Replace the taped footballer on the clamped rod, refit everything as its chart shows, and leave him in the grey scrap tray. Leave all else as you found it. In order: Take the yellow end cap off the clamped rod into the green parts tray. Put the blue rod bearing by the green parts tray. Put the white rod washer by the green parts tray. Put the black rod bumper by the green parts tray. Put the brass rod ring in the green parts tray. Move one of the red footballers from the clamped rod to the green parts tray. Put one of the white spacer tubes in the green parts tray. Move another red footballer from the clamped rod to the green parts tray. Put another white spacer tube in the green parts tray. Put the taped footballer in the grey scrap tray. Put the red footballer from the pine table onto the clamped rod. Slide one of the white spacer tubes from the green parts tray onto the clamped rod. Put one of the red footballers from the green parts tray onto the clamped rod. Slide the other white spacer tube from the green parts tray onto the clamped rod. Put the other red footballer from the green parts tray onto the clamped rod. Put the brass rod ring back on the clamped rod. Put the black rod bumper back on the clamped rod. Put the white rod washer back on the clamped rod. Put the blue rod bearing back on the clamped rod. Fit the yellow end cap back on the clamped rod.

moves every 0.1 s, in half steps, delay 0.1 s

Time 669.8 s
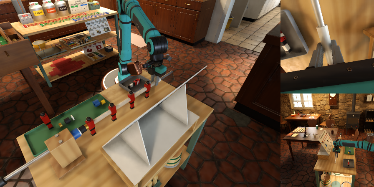C542 R520639427500600500570500428019

hold
R499498501
hold
hold
hold
R499498501500500500525
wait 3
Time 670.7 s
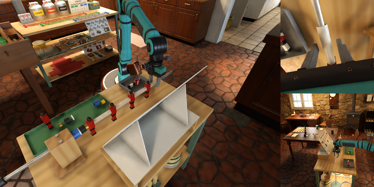C542 R520640427500600500570500428044

R497482503
R497452503
R490420499
R479400494
R454402482
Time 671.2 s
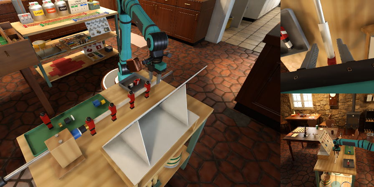C542 R520632427500600500570500428044

R420426468
R388450455
R370470449
R361478443
R358482443
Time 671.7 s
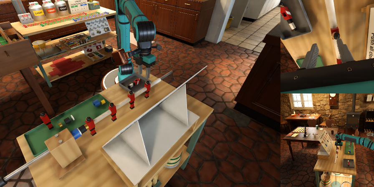C542 R502620420500600500570500429044

R358482443
R358484443
R358484443
R357488442499500501500
R357494442
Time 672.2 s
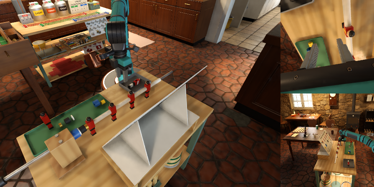C542 R474617408501600500570500429044

R357498442
R358506443
R358512443
R360520442
R361526443
